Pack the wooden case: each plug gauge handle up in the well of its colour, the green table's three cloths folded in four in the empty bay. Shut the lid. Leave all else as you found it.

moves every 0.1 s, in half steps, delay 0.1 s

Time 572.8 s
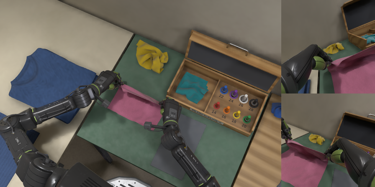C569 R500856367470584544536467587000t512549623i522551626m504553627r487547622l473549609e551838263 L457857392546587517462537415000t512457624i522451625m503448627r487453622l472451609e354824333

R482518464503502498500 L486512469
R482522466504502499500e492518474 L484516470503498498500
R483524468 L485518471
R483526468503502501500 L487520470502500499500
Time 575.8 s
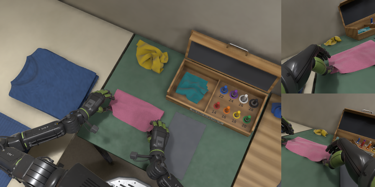C569 R489873346474581553540459582030t515525624i521569626m504569625r487569622l473571610e542851242 L445870375549584524465545417029t515475625i521431626m504431625r488431621l472429609e343829313

R514492488 L486492500
R520486484 L477490501
R525482480 L471488503
R524478481 L467484505e477464501
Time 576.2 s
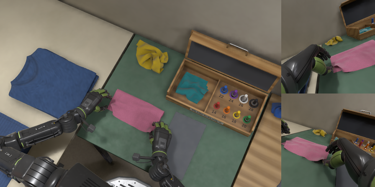C569 R492871344474581553540459582030t515525624i521569626m504569625r487569622l473571610e544850240 L441869376549584524465545417029t515475625i521431626m504431625r488431621l472429609e341827312

R520474484499500498500 L470480506e478462503
R519470489 L476476507e482462505
R519468489 L478472507499500498500e483460507
R519468489 L480470506e483458507
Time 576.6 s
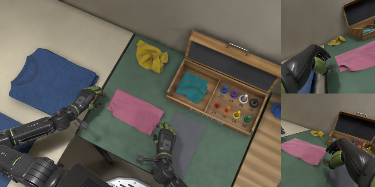C569 R496865341474581553539459582030t515525624i521569626m504569625r487570622l473571610e549847238 L435865378549584524466544417029t515475625i521431626m504431625r488431621l472429609e336819313

R518470490 L482470505
R514476493 L486474505
R510482493 L491482504
R507488495 L494490502
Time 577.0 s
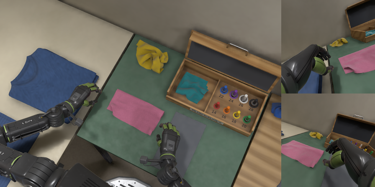C569 R499860340474581553539459582030t515525624i521569626m504569625r487570622l473571610e553843237 L431860379550583524466544417029t515475625i521431626m504431625r488431621l472429609e333810314

L499494498
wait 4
R501500497
hold
hold
hold
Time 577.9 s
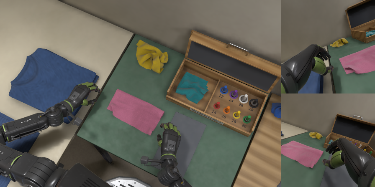C569 R500859339474581553539459582030t515525624i521569626m504569625r487570622l473571610e554843237 L430859379550584524466544417029t515475625i521431626m504431625r488431621l472429609e332809314

R498500504t500497500i500503500m500503500r500504500l500504500 L506498498503500501500t500504500i500497500m500496501r500496500l500496500
R495500511501500497500 L513500498
R492500517501500494500t500497500i500503500r500503500 L522500500504500502500t500503500m500497500
R490500524503502493500 L527502501505500504500
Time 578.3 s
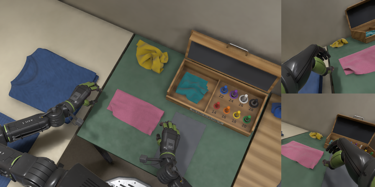C569 R499859341475581553538458582035t515522624i521571626m504572625r487573622l473575610e553843238 L432859380549583525466545418035t515479625i521428626m504428626r488427621l472426609e333810314

R485500532503502493500e482512537 L531502503507498503500
R484502533503502491500e479510541 L536504502507498503500
R483502536503502491500 L540504502508500504500
R483502536503502491500 L540502502506500505500
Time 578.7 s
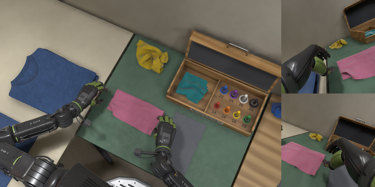C569 R496860349481582555537454581036t515521624i521572626m504572625r487573622l472575610e549846246 L439860381547583529465548420036t515479625i521428626m504428625r488427621l472425609e338818316

R484502533503500491500 L538502503505498504500
R484502533503500491500 L537504501507498503500
R485504535502502492500 L537510501507500503500
R487508533502502492500 L534514503505500504500
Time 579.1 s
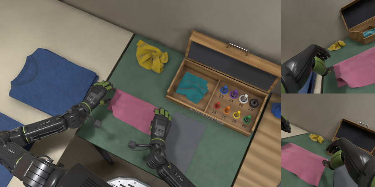C569 R493861357487582556534451580036t515521624i521572626m504572625r487573622l472575610e543848253 L448861382544583534464551422036t515479625i521428626m504428625r488427621l472425609e345828318

R489518530502502492500 L528520505505500504500
R491524526502500492500 L522526504507500503500
R495524521503500493500e487502516 L518526505
R497522517501500494500 L514524503504500502500
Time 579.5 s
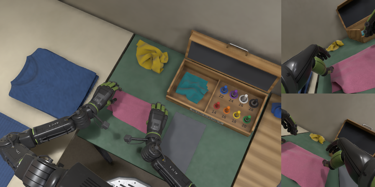C569 R490866364493582557532448579036t515521624i521572626m504572625r487573622l472575610e538850259 L453866384543583537463553424036t515479625i521428626m504428625r488427621l472425609e352836318

R498516511501500497500 L511518502
R497510507502500499500 L507512500
R499504503
L502500499
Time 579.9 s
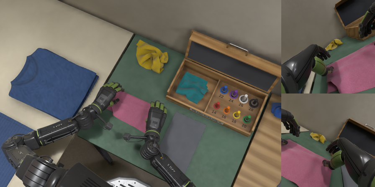C569 R490869367495582557530447579036t515521624i521572626m504572625r487573622l472575610e536850261 L455870385542582538463554425036t515479625i521428626m504428625r488427621l472425609e355840317

hold
hold
R501504497 L501500497
R501510497 L501502497
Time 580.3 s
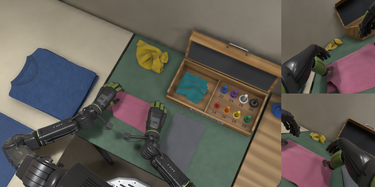C569 R490869367495582557531447579036t515521624i521572626m504572625r487573622l472575610e535850261 L456871385542582538463554425036t515479625i521428626m504428625r488427621l472425609e355840317

R501512497 L501504497
R501510497 L501504497
R501510497 L499506498
R501510497 L499506498
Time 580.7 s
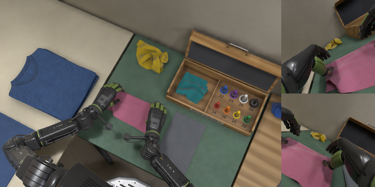C569 R490872367495582557530447579036t515521624i521572626m504572625r487573622l472575610e535851261 L456872385542582538463554425036t515479625i521428626m504428625r488427621l472425609e356840316

hold
R501500497
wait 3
R502498499
L502498499
R502500499 L502500499
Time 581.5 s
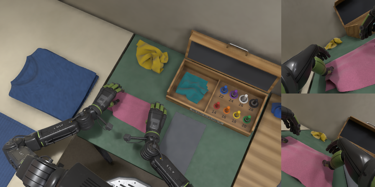C569 R490874367495582557531447579036t515521624i521572626m504572625r487573622l472575610e534851260 L455873385542582538463554425036t515479625i521428626m504428625r488427621l472425609e356841316

hold
R499500498
R500500500 L504498499
R504500502 L508500502
